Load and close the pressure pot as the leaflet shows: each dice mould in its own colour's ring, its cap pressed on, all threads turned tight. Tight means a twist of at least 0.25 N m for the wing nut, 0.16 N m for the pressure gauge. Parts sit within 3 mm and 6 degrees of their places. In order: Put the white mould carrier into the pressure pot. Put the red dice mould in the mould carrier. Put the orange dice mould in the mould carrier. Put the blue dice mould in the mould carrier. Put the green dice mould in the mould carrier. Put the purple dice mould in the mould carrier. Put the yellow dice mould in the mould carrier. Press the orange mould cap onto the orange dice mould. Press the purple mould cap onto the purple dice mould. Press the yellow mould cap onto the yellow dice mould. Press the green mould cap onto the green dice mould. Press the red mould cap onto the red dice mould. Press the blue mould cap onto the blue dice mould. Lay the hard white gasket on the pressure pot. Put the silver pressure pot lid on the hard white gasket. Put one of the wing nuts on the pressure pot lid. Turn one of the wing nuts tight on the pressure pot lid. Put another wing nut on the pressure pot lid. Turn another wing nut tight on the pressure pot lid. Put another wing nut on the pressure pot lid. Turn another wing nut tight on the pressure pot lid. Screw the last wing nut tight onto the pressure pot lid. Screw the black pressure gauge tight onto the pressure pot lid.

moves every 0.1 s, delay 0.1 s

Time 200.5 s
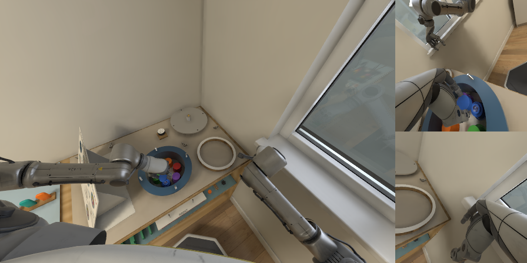C549 R571652334500600500549500587042t512511634i516591635m507547580r489544571e604636244 L464664323499600509400500492019t514475634i517427635m507452567r489453560e365582285

Lt501478494
Lt501478494
Lt501478494
Lt501478494
Lt501478494
L500500499t501478494
Lt501478494
L500500498t501478494
Lt501478494
Lt501478494
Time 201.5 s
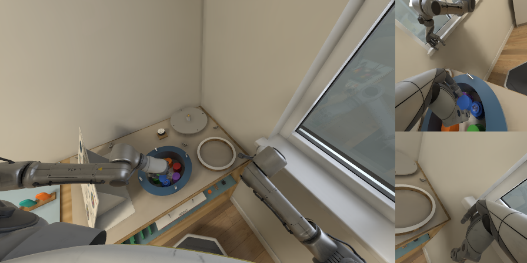C549 R571652334500600500549500587042t512511634i516591635m507547580r489544571e604636244 L464664323499600509400500492019t514475634i517427635m507452567r489453560e365582284

Lt501478494
L502505499t501478494
L503516499t501478494
L504525499t501478494
L503529499t501478494
L501526498t501478494
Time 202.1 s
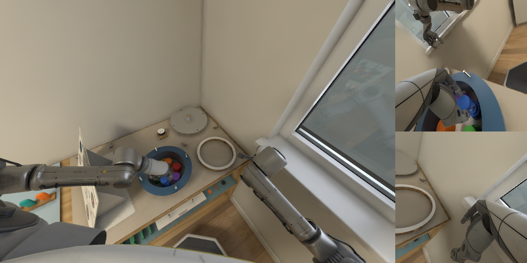C549 R571652334500600500549500587042t512511634i516591635m507547580r489544571e604636244 L464671323499600509400500492019t514475634i517427635m507452567r489453560e367586284

L500518498t501478494
L501510499t501478494
L501508499t501477494
L501507499t502477494
Lt502477494i503521493
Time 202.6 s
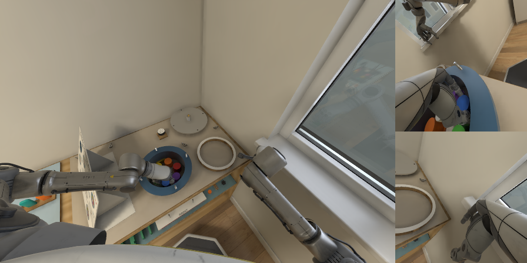C549 R571652334500600500549500587042t512511634i516591635m507547580r489544571e604636244 L465680323499600509400500492021t514477634i517427635m507452567r489453560e370592283

L500504498500500500500t502476494
Lt502476494
Lt502475494
Lt502475494
Lt502475494
L501499499500500500500t502475494
Lt502475494
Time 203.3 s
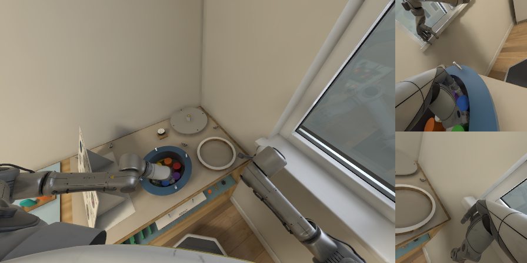C549 R571652334500600500549500587042t512511634i516591635m507547580r489544571e604636244 L465680323499600509400500492022t514478634i517427635m507452567r489453560e370593283

Lt502475494
Lt503475494
L501499499t503475494
Lt503475494
Lt503475494i502521494
Lt503475494
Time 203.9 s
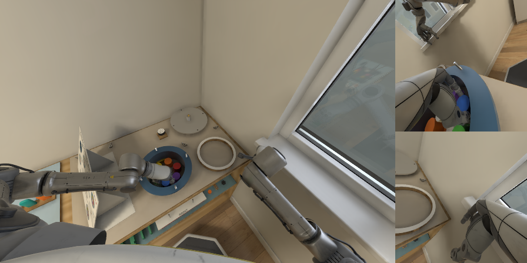C549 R571652334500600500549500587042t512511634i516591635m507547580r489544571e604636244 L465680323499600509400500492022t514478634i517427635m507452567r489453560e370592283

Lt503475494
Lt501488498i501511497
Lt500501500i501500500
hold
Li501499500
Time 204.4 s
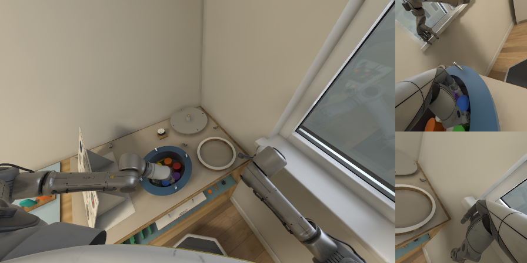C549 R571652334500600500549500587042t512511634i516591635m507547580r489544571e604636244 L465680323499600509400500492024t514479634i517426635m507452567r489453560e370592283

Lt500499500i500499500
Lt500501500i500499500
Lt500504500i500495500m500500501
Lt499504500i499493500m500501506r500502505
Lt500502500i499494500m500502508r500501505
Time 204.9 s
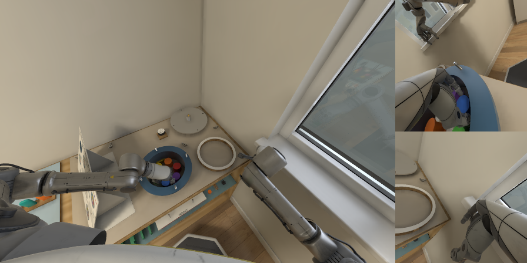C549 R571652334500600500549500587042t512511634i516591635m507547580r489544571e604636244 L465680323499600509400500492030t513483634i517422635m507452568r489453561e370592283

Lt500499500m500502508r500501506
Lt500498500m499500506r500501505
Li499499500m499499504r500502505
Li500499500
Li500499500r500501502
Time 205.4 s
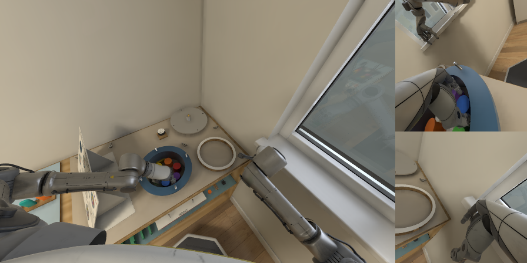C549 R571652334500600500549500587042t512511634i516591635m507547580r489544571e604636244 L465680323499600509400500492031t513483634i516417635m506453579r489456570e370592283

Lm500500501
L500496498t500503500i500496500
L499490498t499506500i500493500
L500480498t499506500
L501470498
L500468499
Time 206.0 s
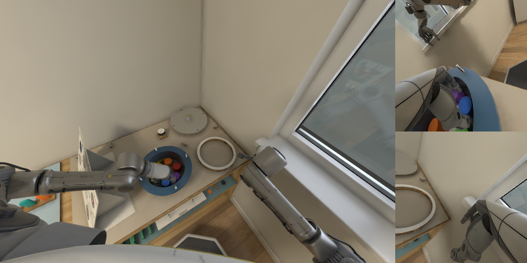C549 R571652334500600500549500587042t512511634i516591635m507547580r489544571e604636244 L465676323500600509400500492039t512487634i516410635m506453580r489457571e368590283

L501475499
L501485499
L501493499
hold
hold
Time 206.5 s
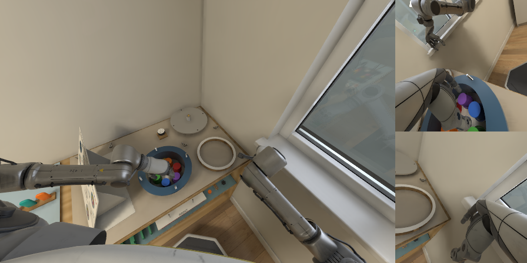C549 R571652334500600500549500587042t512511634i516591635m507547580r489544571e604636244 L465665323499600509400500492041t512489634i516409635m506453580r489457571e366583284

L500500499
Le501494507
Le502485515
Le503480520
Le504480520
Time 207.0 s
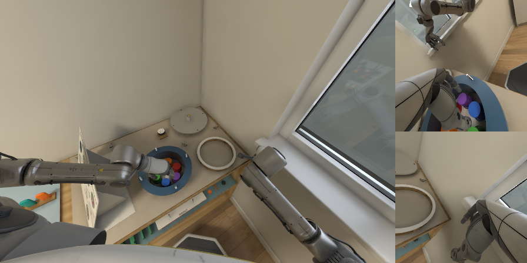C549 R571652334500600500549500587042t512511634i516591635m507547580r489544571e604636244 L465665323499600509400500492041t512489634i516409635m506453580r489457571e366580287

L501499499e505480520
Le506481519
Le506484517
hold
hold
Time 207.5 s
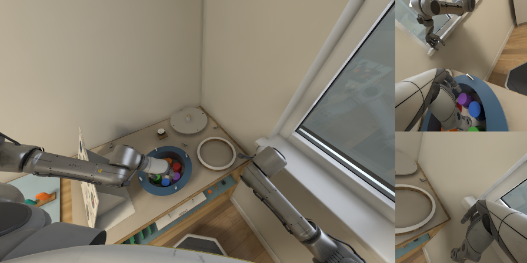C549 R571652334500600500549500587042t512511634i516591635m507547580r489544571e604635244 L465665323499600510400500492041t512489634i516409635m506453580r489457571e368570296

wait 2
Lt500502501i500497501
Lt499509501i500490501
Lt498516500i500483500
Lt497517498i500484498
Lt498512498i500490498
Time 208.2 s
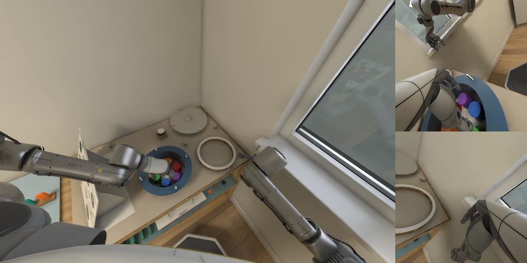C549 R571651334500600500549500587042t512511634i516591635m507547580r489544571e604636244 L465665323499600509400500492057t510498635i516397636m506453580r489457571e368569297

hold
hold
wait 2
Rt500499500i500501500
Rt499494501i500507501
Rt498487501i500515500
